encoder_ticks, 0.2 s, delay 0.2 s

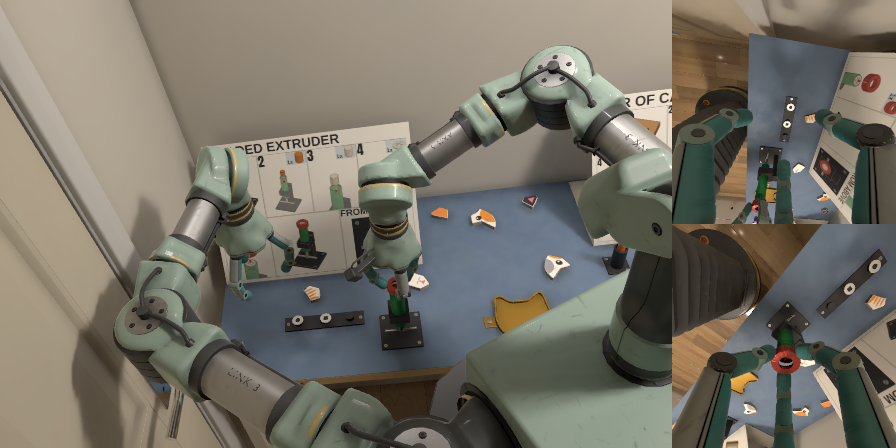R joints 99 4 -114 91 -103 79 -108, 472 36 167, 0 0 -100, 98 -20 0, 28, tips 0 -19 146, 20 12 146, -20 12 146. L joints 85 35 -84 76 -131 112 18, 594 243 209, 0 0 -100, 97 25 0, 79, tips 0 48 147, 41 -24 147, -41 -24 147. Torso joints 459. Base. Camera -168 318 1079, 66 -20 -73, -43 -89 -14
3177,2097,749,3083,877,2943,819,28,0,-19,146,20,12,146,-20,12,146,3019,2443,1091,2908,556,3321,2256,79,0,48,147,41,-24,147,-41,-24,147,459,0,0,2048

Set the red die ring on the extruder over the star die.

3171,2095,747,3078,874,2941,824,13,0,-12,143,9,6,141,-10,5,142,3019,2443,1091,2907,556,3321,2256,79,0,48,147,41,-24,147,-41,-24,147,459,0,0,2048
